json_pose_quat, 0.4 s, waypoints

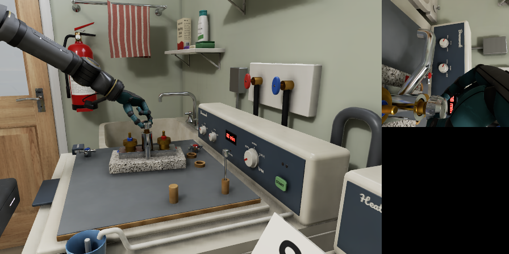R 535 165 147, 40 -40 -82, 78 62 9, 16, tips 12 20 104, 13 58 105, 5 38 53. Base. Camera 414 -615 335, 31 92 -25, 95 -32 0
{"arm": {"position": [0.535, 0.165, 0.147], "rotation": [0.282, 0.427, 0.854, -0.091], "gripper": 0.016, "thumb": [0.012, 0.020, 0.104], "index": [0.013, 0.058, 0.105], "middle": [0.005, 0.038, 0.053]}, "base": [0.000, 0.000, 0.000]}

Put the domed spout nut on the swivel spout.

{"arm": {"position": [0.534, 0.165, 0.141], "rotation": [0.272, 0.426, 0.858, -0.097], "gripper": 0.001, "thumb": [0.013, 0.035, 0.100], "index": [0.015, 0.044, 0.101]}}
